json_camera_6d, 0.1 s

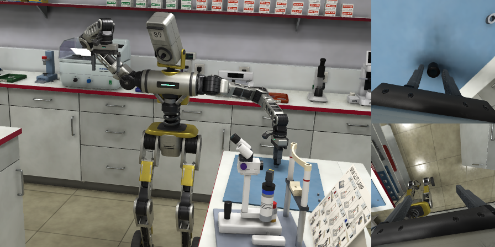R -383 -263 2156, -4 96 28, -99 -8 14, 110. L 466 183 2285, -4 96 28, -14 -28 95, 46. Base. Camera 846, 4 -96 -28
{"right": {"position": [-0.383, -0.263, 2.156], "rotation": [-0.157, 0.269, -0.950, -0.987, -0.080, 0.140], "gripper": 0.110}, "left": {"position": [0.466, 0.183, 2.285], "rotation": [-0.989, 0.004, -0.148, -0.143, -0.283, 0.948], "gripper": 0.046}, "base": [0.000, 0.000, 0.000]}

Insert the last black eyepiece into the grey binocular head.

{"right": {"position": [-0.383, -0.263, 2.156], "rotation": [-0.157, 0.269, -0.950, -0.987, -0.080, 0.140], "gripper": 0.110}, "left": {"position": [0.465, 0.194, 2.288], "rotation": [-0.989, 0.006, -0.149, -0.144, -0.282, 0.949], "gripper": 0.045}, "base": [0.000, 0.000, 0.000]}
